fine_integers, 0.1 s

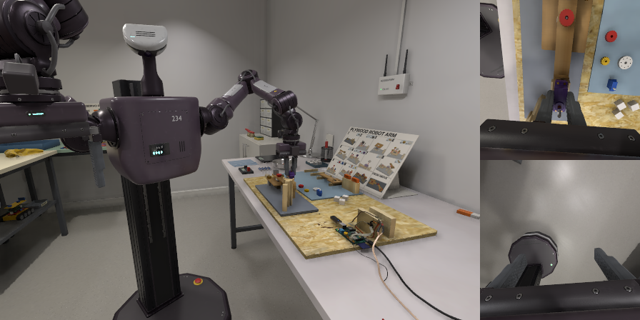R 425 -323 298, 0 0 -100, 0 -100 0, 110. L 304 432 134, 0 0 -100, 51 86 0, 19. Base. Camera 847 -339 410, -72 66 -23, 68 73 -3
42511,-32308,29815,-31409,4,28,11000,30447,43215,13364,-8219,-30316,0,1904,0,0,0

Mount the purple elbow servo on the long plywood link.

42520,-32297,29811,-31405,4,14,11000,30462,43211,13147,-8224,-30316,-6,20,-1,-10,-1
